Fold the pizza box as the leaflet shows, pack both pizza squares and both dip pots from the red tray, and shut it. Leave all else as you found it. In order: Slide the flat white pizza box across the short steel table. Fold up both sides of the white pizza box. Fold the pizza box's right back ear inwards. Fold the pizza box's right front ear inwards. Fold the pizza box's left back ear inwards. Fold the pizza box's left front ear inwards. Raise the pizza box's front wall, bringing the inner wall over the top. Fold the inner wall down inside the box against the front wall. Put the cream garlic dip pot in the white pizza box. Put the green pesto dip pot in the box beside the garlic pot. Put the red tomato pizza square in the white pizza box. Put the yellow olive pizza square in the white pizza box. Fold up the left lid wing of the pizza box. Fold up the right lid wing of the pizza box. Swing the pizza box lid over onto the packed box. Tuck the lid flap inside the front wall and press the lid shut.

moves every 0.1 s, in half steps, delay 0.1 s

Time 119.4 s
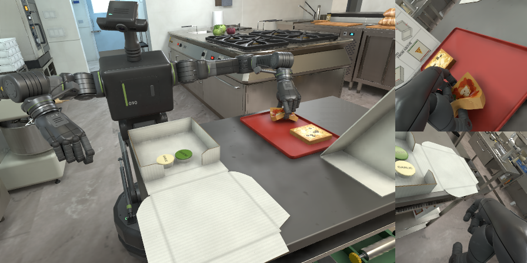C527 R420585380503600494584494445027t516518606i516576607m506544574r490540566l478539560e330546434 L578603474500600500495500600019t516475605i516425613m506456570r491460562l479461556e556571571

Lt501497500i501503497m500500497l500500498
Lt500498500i500502497m500500497r500500497l500499498
Lt500499500i500500497m500500497r500499497l500499498
L496496502t500500501i500499498m500500497
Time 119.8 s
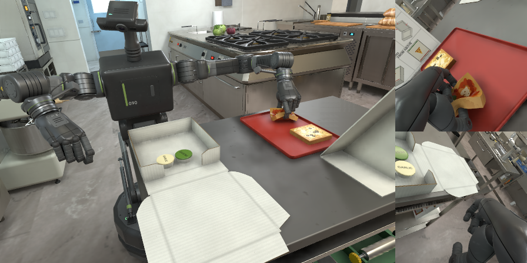C527 R420585380503600494584494445027t516518606i516576607m506544574r490540566l478539560e330546434 L578603474500600500495500600018t517474605i516426611m506456566r490460559l479461553e556571571

Lt500501500i500499498m500499499r500498499l500499499
L498500501t500501500i500499498m500500501r500498501l500499501
L498504501m500500503r500499502l500500502
L498506501i500500499m500501504r500500503l500501503
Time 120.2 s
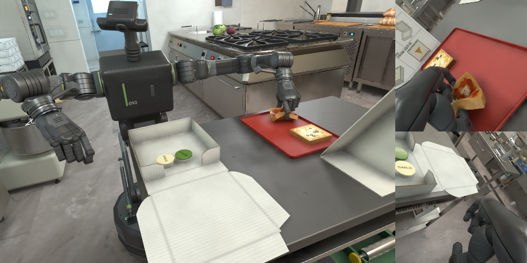C527 R420585380503600494584494445027t516518606i516576607m506544574r490540566l478539560e330546434 L578603474500600500495500600022t517476606i516423609m506455564r490458557l478459552e556571571

L498506501t500500501m500501504r500501503l501501503
L499506503m500500504r500501503l501501503
L499506503i500501500m500500503r500501503
L498504501m500500502l500500502
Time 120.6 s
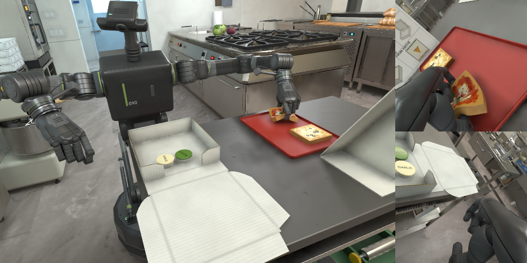C527 R420585380503600494584494445027t516518606i516576607m506544574r490540566l478539560e330546434 L578605474500600500495500600024t517478606i516421609m506456569r490459561l479460556e556571571

L498504501t500497499
L498506501t500496499i500504499m500500499r500500499l500500499
Re499500498 L498506501t500495499m500500497r500499498l500500498e500508500
L498504501i501504499r500500497
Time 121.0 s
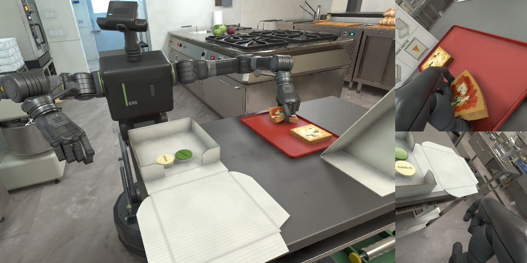C527 R420585380503600494584494445027t516518606i516576607m506544574r490540566l478539560e330546434 L578606474500600500495500600024t516478606i516421609m506456571r490460563l479460557e556571571

Lm500500497r500500497l500499498
L496494502m500500497r499500497l500499498
L496484502m500500497
L498470501t501499500i500501499r500499499
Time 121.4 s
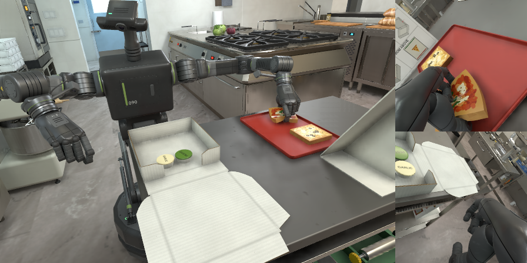C527 R420585380503600494584494445027t516518606i516576607m506544574r490540566l478539560e330546434 L578607474500600500495500600021t516475606i516423608m506456568r490459560l478460554e556572571

L498456501m500500501r500499501
L498444501m500500502r500500502l501500501
L496448502t500500499i500501499m500500503r500500502l501501502
L498466501m500500503r500501503
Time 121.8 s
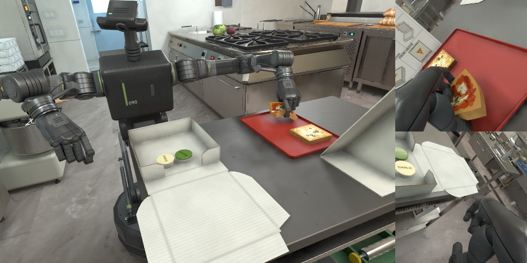C527 R420585380503600494584494445027t516518606i516576607m506544574r490540566l478539560e330546434 L578600474500600500495500600021t517476607i516422608m506456567r490459560l478459554e557571570

Ll500501502
Lt500499500i500501500m500501502r500500502l500500502
Lm500501502r500500502
hold
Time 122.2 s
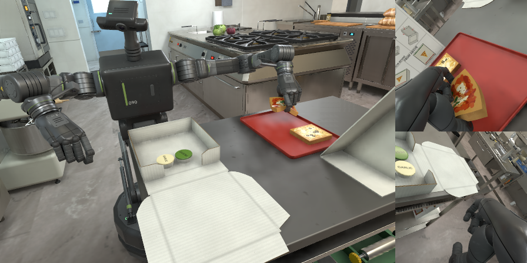C527 R420585380503600494584494445027t516518606i516576607m506544574r490540566l478539560e330546434 L578597474500600500495500600023t517477606i516422608m506456570r490459563l479461557e557571569

Li500501499l500500501
L496496500m500500501r500500501
hold
L496496500
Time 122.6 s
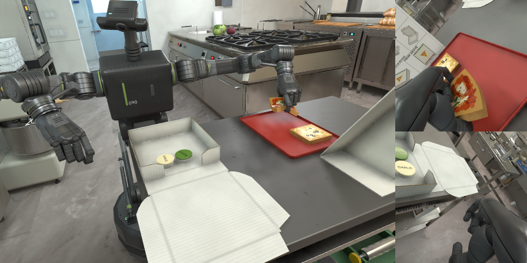C527 R420585380503600494584494445027t516518606i516576607m506544574r490540566l478539560e330546434 L578597474500600500495500600023t517478606i516421608m507457572r490459564l478460558e557571569

hold
Lt500498500m500500499r500500499
Ll501500499
Li500502500m500500498
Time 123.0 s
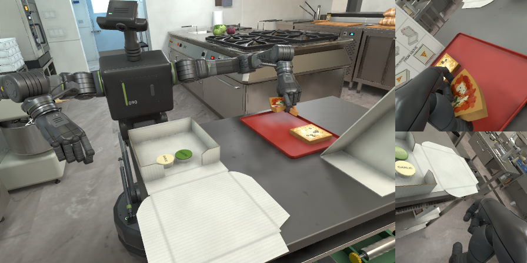C527 R420585380503600494584494445027t516518606i516576607m506544574r490540566l478539560e330546434 L578596474500600500495500600023t517477607i516421608m507457572r490459564l478460558e557571569

Lr500500499
hold
Lt500497499i500502499r500500499l500500499
L484476495m500500499r500500499
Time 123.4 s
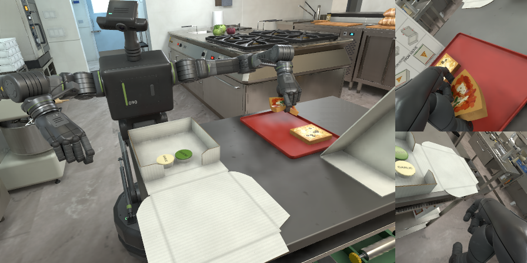C527 R420585380503600494584494445027t516518606i516576607m506544574r490540566l478539560e330546434 L578596474500600500495500600023t517477607i516422608m507457571r490459563l479460557e557571569

L464450488500498500500i500502499
L432444475500494500500m500500498r500499499l500500499
L404464465500492500500t500499500m500500499
L384486457500492500500i500501500
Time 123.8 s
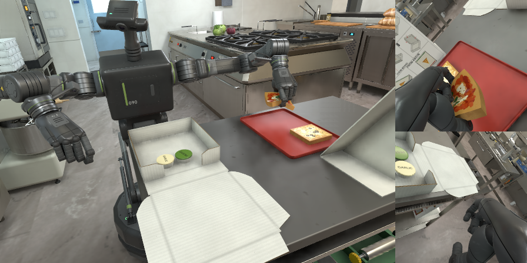C527 R420585380503600494584494445027t516518606i516576607m506544574r490540566l478539560e330546434 L570589471500600500493500600021t517476606i516422608m507456570r490459562l479460556e558570567

L381494455500492500500m500500501r500500501l500500501
L381494455500492500500m500500502
L382496457500490500500r500501502l500500502
L382496457500490500500t500500499
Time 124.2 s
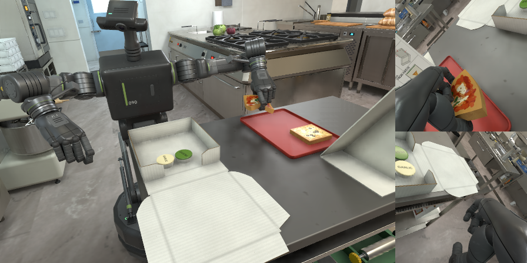C527 R420585380503600494584494445027t516518606i516576607m506544574r490540566l478539560e330546434 L548588462500600500487500599022t517477607i516422608m507456571r490459563l478460557e561566560

Re501500502 L379496456500490500500i500501499m499500501e517458412
L381494455500492500500t500499500e510452400
L381494455498492501500r500500501e503446390
L382496457499490503500m500500501l501500501e493444381
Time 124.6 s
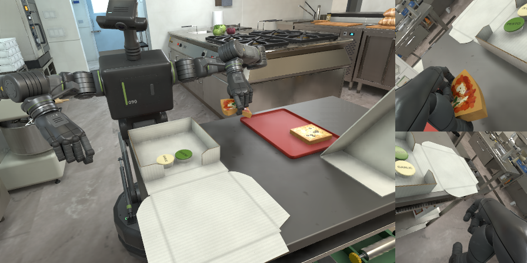C527 R420585380503600494584494445027t516518606i516576607m506544574r490540566l478539560e330546434 L526588454501600500482500598024t517478606i517422608m506456572r490460564l478460558e564559544

L382496457499490503500
L383496456500490500500
L382496457500492500500t500498499i500502499m500500499r500500499l500500499
L382494457500492500500e443446363
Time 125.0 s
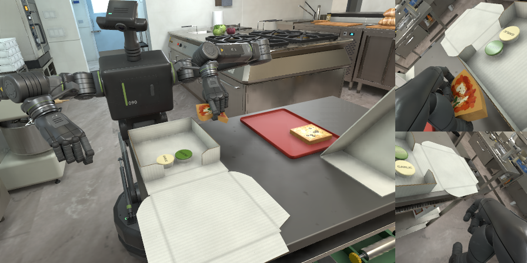C527 R420585380503600494584494445027t516518606i516576607m506544574r490540566l478539560e330547433 L504588445500600500475500597023t517478607i517421608m506456573r490460565l479460559e562549521

Re501492502 L382494457500490500500m500500498r500500498e429448366
L383496456500490500500l500500499e414450373
L382494457498490501500
L383498458498492501500
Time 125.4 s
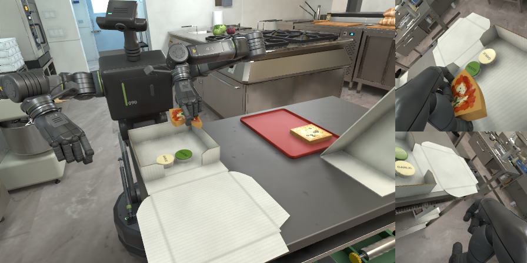C527 R420584380503600494584494445027t516518606i516576607m506544574r490540566l478539560e330546434 L482587436500600500470500595023t517477606i517422607m506456571r490460563l479460557e549539495

L382498457498492501500
L398524461500492500500
L419556471e419516428
Re502500499 L453580484498496501500e451530451
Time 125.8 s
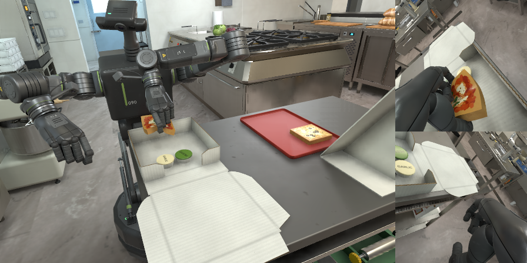C527 R420585380503600494584494445027t516518606i516576607m506544574r490540566l478539560e330545434 L461590428500600501464500593023t517477606i517422607m506456571r490460563l479460557e530535476

L481582494e474536468
L498566501
L503546505
L500526504
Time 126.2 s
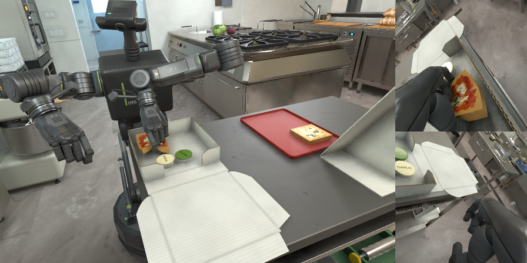C527 R420584380503600494584494445027t516518606i516576607m506544574r490540566l478539560e330545434 L457604426500600500463500593023t517477606i517422607m506456571r490460563l479460557e523540469

Lr500500501
L501496502t501502505i499498505m500501501l500500501
L502488504t502513515i498487515m500501502r500500502l500500502
L504484503t499527517i499476516m500500503r500500502
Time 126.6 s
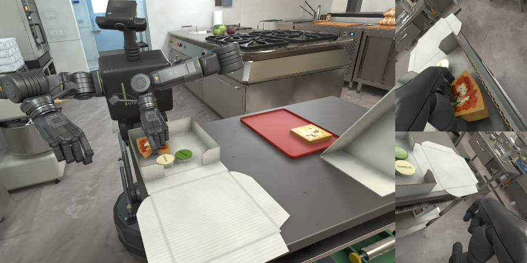C527 R420585380503600494584494445027t516518606i516576607m506544574r490540566l478539560e330545434 L456606426500600500463500593026t518479609i516420611m506456572r491460564l479460557e523542468

L504488503502500499500t492531510m500500502
L504500503t498530502i501486502r500500501l500500501
L501506506t498527495i501494498
L500496504i501497499
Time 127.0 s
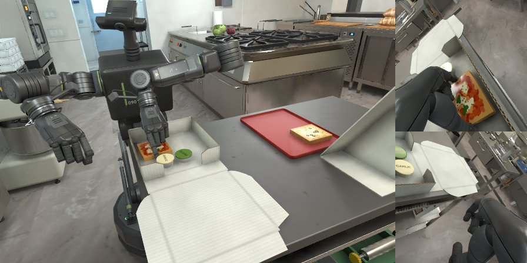C527 R420585380503600494584494445027t516518606i516576607m506544574r490540566l478539560e330545434 L457604426500600500463499593070t514511623i515396624m506457574r491460565l478461559e524541468

L500490504t500502499
Lt500496502i500497499
L501490502t500494503
Li499500500
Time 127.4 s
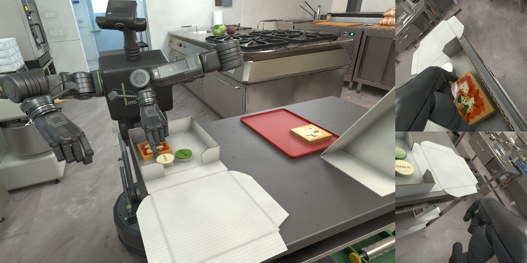C527 R420585380503600494584494445027t516518606i516576607m506544574r490540566l478539560e330545434 L456603426500600500463500593075t515515622i516394624m506457574r491460566l478461559e523541469

hold
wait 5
L504500503
hold
hold
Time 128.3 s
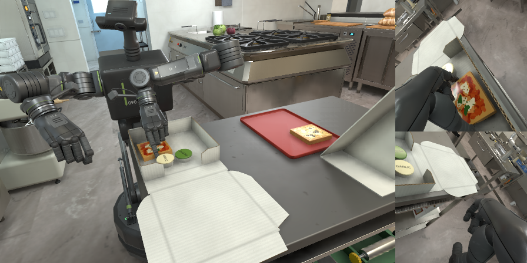C527 R420585380503600494584494445027t516518606i516576607m506544574r490540566l478539560e330545434 L457602426500600500463500593072t515512623i515394624m506457574r491460566l478461559e524540469

L502498504
hold
hold
L502458504
Re504500498 L508418502e508458523
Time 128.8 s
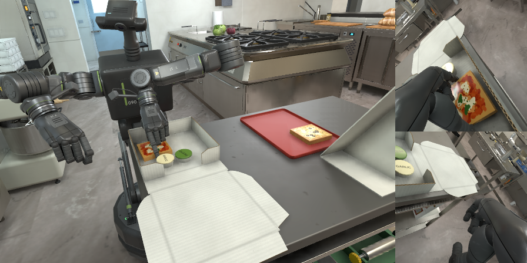C527 R420585380503600494584494445027t516518606i516576607m506544574r490540566l478539560e330545434 L457602427500600500463500593072t515512623i515394624m506457574r491460566l478461559e524540469

L534396504e532452544
L565408506e551464557
L598440509
L618470509
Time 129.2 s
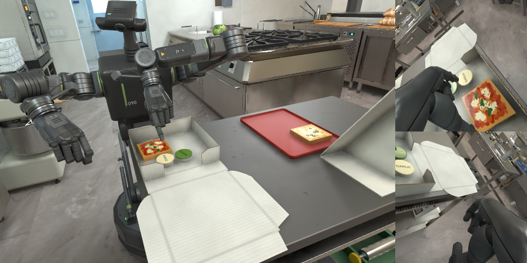C527 R420585380503600494584494445027t516518606i516576607m506544574r490540566l478539560e330545434 L467584427500600500463500593072t515512623i515394624m506457574r491460566l478461559e532533479

L628494511
L630500510
L630500510e577536590
Re501506497 L630500510e569534595
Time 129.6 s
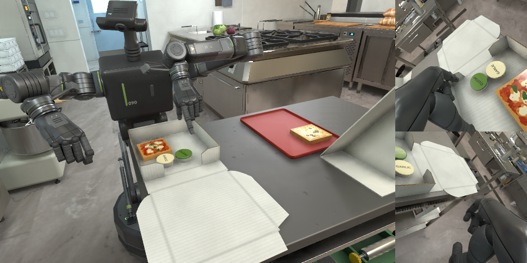C527 R420585380503600494584494445027t516518606i516576607m506544574r490540566l478539560e330545434 L491584429500600500464500593072t515512623i515394624m506457574r491460566l478461559e549540495

L628500511e559536593
L628500511e550540589
L627500509e542538587
L628500511500500500500e531534579
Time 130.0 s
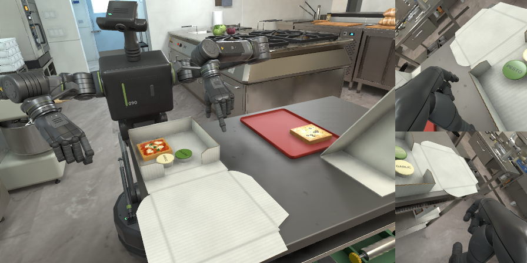C527 R420585380503600494584494445027t516518606i516576607m506544574r490540566l478539560e330546434 L512584430500600500464500593072t515512623i515394624m506457574r491460566l478461559e557545509

L630500510e525532577
L630500510
L630500510
L627500509
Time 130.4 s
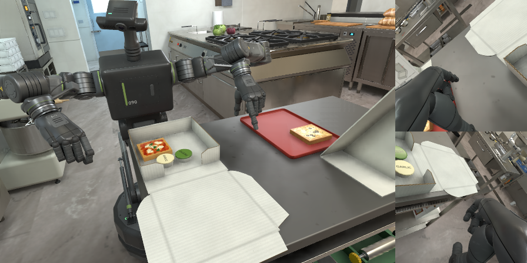C527 R420585380503600494584494445027t516518606i516576607m506544574r490540566l478539560e330545434 L537585432500600500464500593072t515512623i515394624m506457574r491460566l478461559e562551523

L626498510
L626498510
L626500510
L627500509e503506514
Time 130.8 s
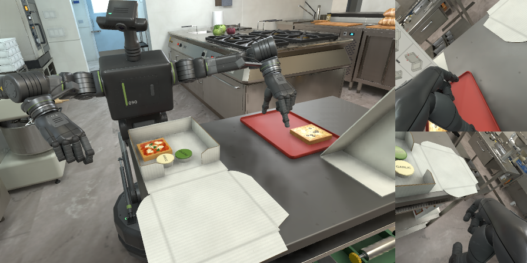C527 R420585380503600494584494445027t516518606i516576607m506544574r490540566l478539560e330545434 L561585434499600500464499593072t515512623i515394624m506457574r491460566l478461559e564556531

L627504509e501502506
L620512509e499506498
L592532507e501510502
L558548507
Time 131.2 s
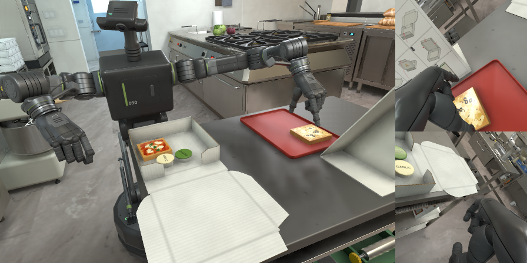C527 R420585380503600494584494445027t516518606i516576607m506544574r490540566l478539560e330546434 L584587435499600500464499593072t515512623i515394624m506457574r491460566l478461559e564557533

L525540505
hold
hold
hold
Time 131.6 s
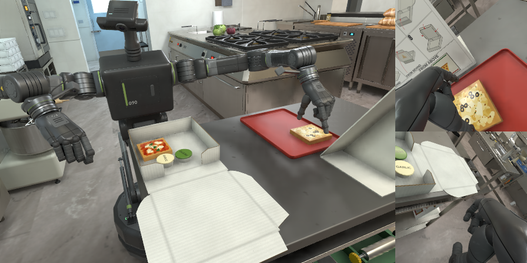C527 R420585380503600494584494445027t516518606i516576607m506544574r490540566l478539560e330546434 L590593436500600500464500593072t515512623i515394624m506457574r491460566l478461559e564559533

hold
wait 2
L496496500
hold
L496496500
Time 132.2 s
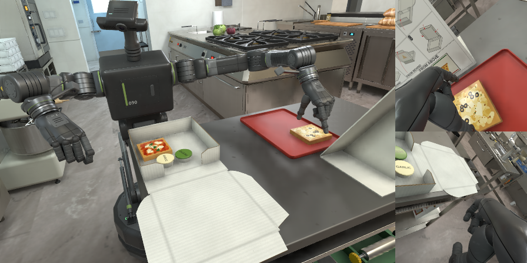C527 R420585380503600494584494445027t516518606i516576607m506544574r490540566l478539560e330546434 L590593436500600500464500593072t515512623i515394624m506457574r491460566l478461559e564559533

hold
hold
L498524505500502500500
L500548509500504500500
L500558509
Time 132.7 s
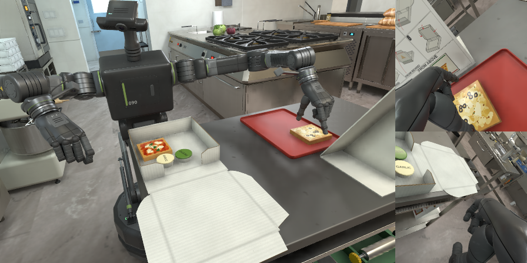C527 R420585380503600494584494445027t516518606i516576607m506544574r490540566l478539560e330546434 L589596436500600500464500593072t515512623i515394624m506457574r491460566l478461559e564559534

L500542504
L499522503
hold
hold
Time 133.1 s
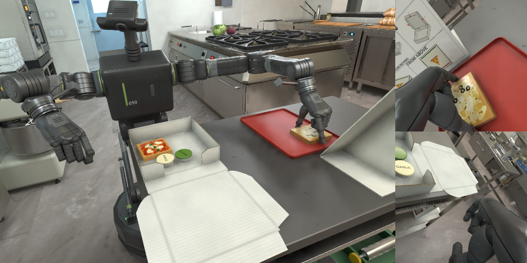C527 R420585380503600494584494445027t516518606i516576607m506544574r490540566l478539560e330546434 L590603436500600500465500594072t515512623i515394624m506457574r491460566l478461559e565562535

hold
Lt500490502i500505502
Lt500484502i500511502
Lt500485499i500511501
Lt500488495i500512499
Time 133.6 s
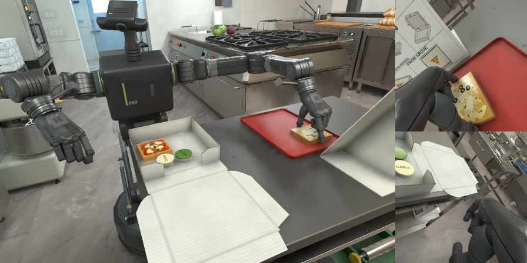C527 R420585380503600494584494445027t516518606i516576607m506544574r490540566l478539560e330546434 L590603437500600500465500594058t515503625i515401625m506457574r491460566l478461559e565562535

Lt500489490i500513492
Lt500487484i500515486
Lt500490488i501515484
Lt500494492i500506493
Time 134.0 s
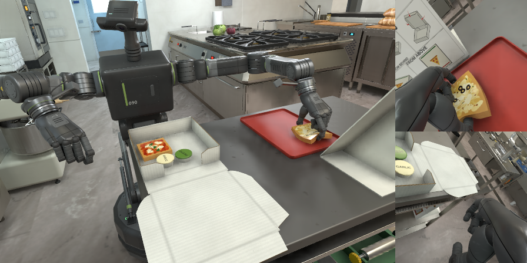C527 R420585380503600494584494445027t516518606i516576607m506544574r490540566l478539560e330546434 L590603436500600500465500594036t516488612i515416615m506457574r491460566l478461559e565562535

Lt500496497i501506496
Lt500497500i500503500
Lt500494500i501508499m500500497r499500498l501500498
Lt500492499i501510498r500500497
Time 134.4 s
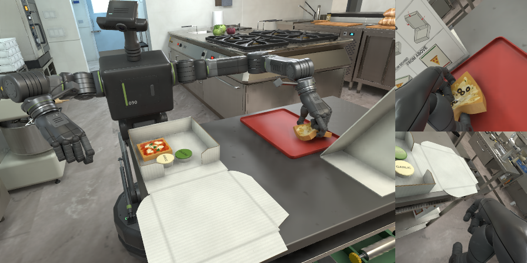C527 R420585380503600494584494445027t516518606i516576607m506544574r490540566l478539560e330546434 L590603436500600500465500594030t516484608i515420609m506457574r490460566l478461559e565562535

Lm500500497l501500497
L498496501i501506498m500500497r500500497
Lt501494498i501507497m500500497r500500497l500500498
Lt501496498i501504497m500500497l500500498
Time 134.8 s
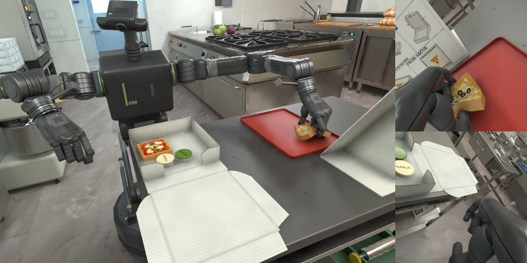C527 R420585380503600494584494445027t516518606i516576607m506544574r490540566l478539560e330546434 L590603436500600500465500594021t516478607i516427608m506457569r490460562l479460556e565562535

Lt501498499i501503498m500500497r500500497l500500498
Lr500499498l500499498
L498496501i500501500m500499499
Lt500500501m500499501r499499501l500499500
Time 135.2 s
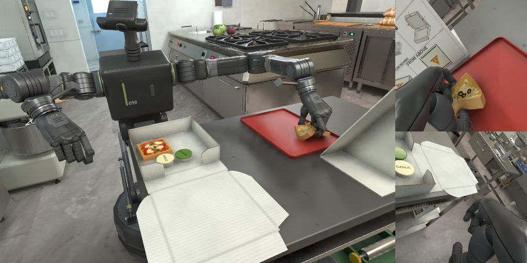C527 R420585380503600494584494445027t516518606i516576607m506544574r490540566l478539560e330546434 L590603436500600500465500594019t517477606i517428607m506457566r491460559l479460554e565562535

Lm500500503r499499502l500500502
L498500501m500500504r500500503
L498504501r500500503l501501503
L496506502m500500503
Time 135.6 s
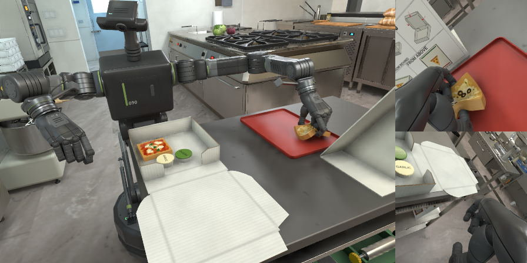C527 R420585380503600494584494445027t516518606i516576607m506544574r490540566l478539560e330546434 L590603436500600500465500594021t517478607i517427608m506457569r490459561l478460555e565562535

L496506502r500500502
L499506503m500500502l500500501
L499506503m500500502
L499506503r500500501
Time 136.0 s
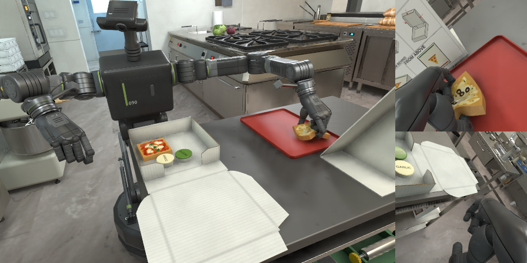C527 R420585380503600494584494445027t516518606i516576607m506544574r490540566l478539560e330546434 L590605436500600500465500594022t517479607i517427608m506457571r490459564l479460557e565562535

L498504501t500498499l500501501
L498506501i500502499
L498504501
L498504501i500502500
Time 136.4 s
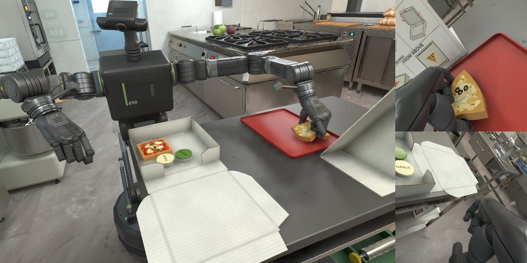C527 R420585380503600494584494445027t516518606i516576607m506544574r490540566l478539560e330546434 L590607436500600500465500594022t517479607i516426608m506457572r490459564l479461558e565563536

hold
L498494501
L496484502
L498470501
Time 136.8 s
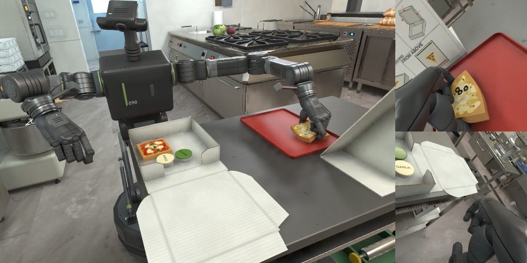C527 R420585380503600494584494445027t516518606i516576607m506544574r490540566l478539560e330546434 L590607436500600500465500594022t517479606i516426608m506457572r490459564l479461558e565563536

L498456501
L498442501
L496446502
L496466502
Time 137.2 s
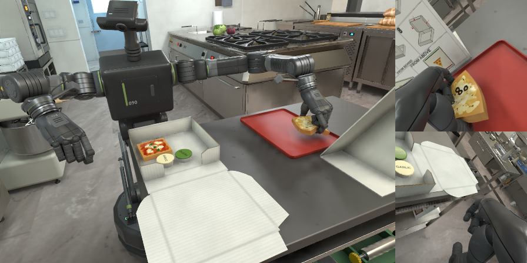C527 R420585380503600494584494445027t516518606i516576607m506544574r490540566l478539560e330546434 L590599436500600500465500594022t517479606i516426609m506457572r490459564l479461558e565562535

Lm500500501
hold
hold
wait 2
L476468502
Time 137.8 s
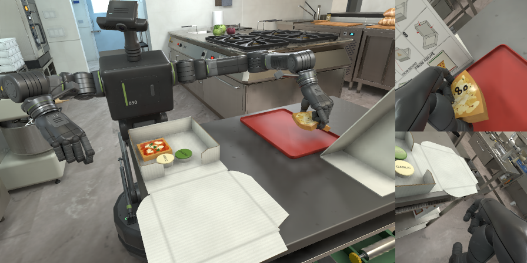C527 R420585380503600494584494445027t516518606i516576607m506544574r490540566l478539560e330546434 L590597436500600500465500594022t517479606i516426609m506457573r490459564l479461558e565561535

L451444501e499480503
L414444500
L388470503
L372490502
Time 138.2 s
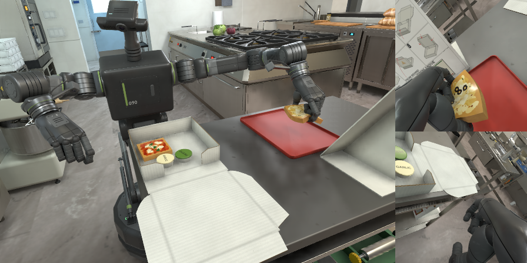C527 R420585380503600494584494445027t516518606i516576607m506544574r490540566l478539560e330546434 L579589436500600500465500594022t517479606i516426609m506457573r490459564l479461558e564558535

L369494502
L368494500
L368494502e498484476
L369496502500498500500e498478467
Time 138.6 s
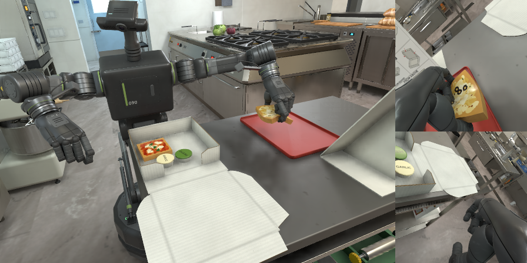C527 R420585380503600494584494445027t516518606i516576607m506544574r490540566l478539560e330546434 L555588436500600500465500594022t517479606i516426609m506457573r490459564l479461558e564558535

L370496503e495474457
L372496502e491474446
L371494501501500502500e489470436
L369494502e483468425
